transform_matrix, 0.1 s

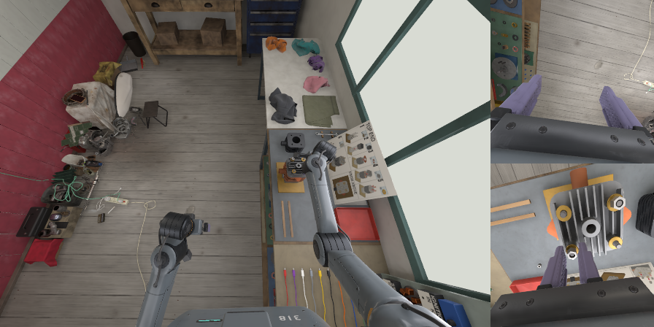R 516 -322 228, 0 0 -100, 100 -5 0, 22. L 251 200 288, 0 0 -100, 0 100 0, 94. Base. Head -2 66. Camera 219 -2 1008, 40 -1 -92, -3 -100 0
right matrix: 0.048 0.999 -0.003 0.516 0.999 -0.048 0.004 -0.322 0.003 -0.003 -1.000 0.228; gripper: 0.022
left matrix: -1.000 0.000 0.000 0.251 0.000 1.000 0.000 0.200 0.000 0.000 -1.000 0.288; gripper: 0.094
base: 0.000 0.000 0.000
head: -0.027 1.156

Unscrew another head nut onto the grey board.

right matrix: 0.496 0.868 -0.003 0.516 0.868 -0.496 -0.004 -0.322 -0.005 -0.001 -1.000 0.228
